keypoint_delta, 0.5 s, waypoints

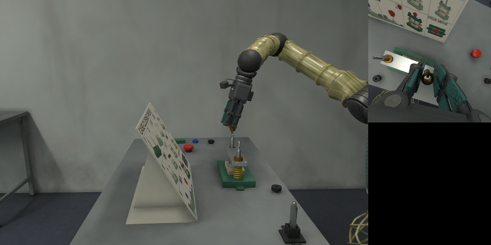R 168 246 1081, -30 95 -2, -6 0 100, 29. Camera 439, 0 22 97, 100 2 0

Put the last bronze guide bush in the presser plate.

R500542500498499518500499483
